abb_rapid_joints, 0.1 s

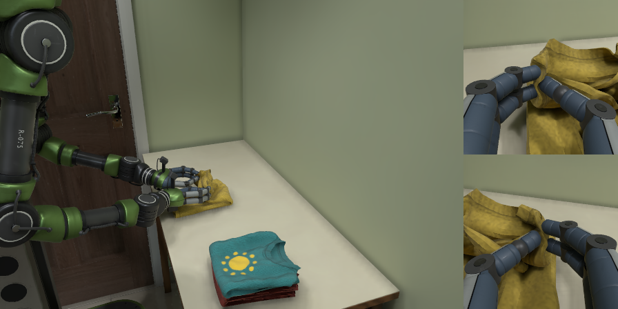R joints -22 -26 101 98 -25 -17, 468 -58 65, 99 11 -11, 12 -98 16, 1, tips 0 -8 143, 12 9 146, -12 10 146. L joints -23 -26 101 98 -23 -16, 467 54 64, 99 -10 -11, -12 -98 -16, 0, tips 0 7 143, 12 -9 146, -12 -8 145. Torso joints 638. Base. Camera 159 -1063 649, 34 85 -40, 92 -38 -2
T_ROB_R: MoveAbsJ [-21.6,-26.2,101.0,97.8,-24.6,-16.7], vmax, fine, tool0;
T_ROB_R: g_MoveTo 0.6;
T_ROB_R: Set_thumb [0.0,-7.9,143.2];
T_ROB_R: Set_index [11.5,9.4,145.7];
T_ROB_R: Set_middle [-11.5,10.2,145.8];
T_ROB_L: MoveAbsJ [-23.1,-26.0,100.9,97.9,-22.8,-16.2], vmax, fine, tool0;
T_ROB_L: g_MoveTo 0.0;
T_ROB_L: Set_thumb [0.0,6.7,142.7];
T_ROB_L: Set_index [11.5,-8.6,145.6];
T_ROB_L: Set_middle [-11.5,-7.7,145.3];
Set_torso [637.8];
Set_base [0.0,0.0,0.0];

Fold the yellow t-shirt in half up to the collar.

T_ROB_R: MoveAbsJ [-21.6,-25.9,100.8,97.6,-24.6,-16.6], vmax, fine, tool0;
T_ROB_R: g_MoveTo 0.0;
T_ROB_R: Set_thumb [0.0,-1.7,140.7];
T_ROB_R: Set_index [11.5,3.3,143.3];
T_ROB_R: Set_middle [-11.5,3.5,143.6];
T_ROB_L: MoveAbsJ [-23.0,-25.8,100.9,97.4,-23.0,-15.7], vmax, fine, tool0;
T_ROB_L: Set_thumb [0.0,1.2,140.3];
T_ROB_L: Set_index [11.5,-2.9,143.2];
T_ROB_L: Set_middle [-11.5,-1.5,142.9];
Set_base [0.0,0.1,0.0];
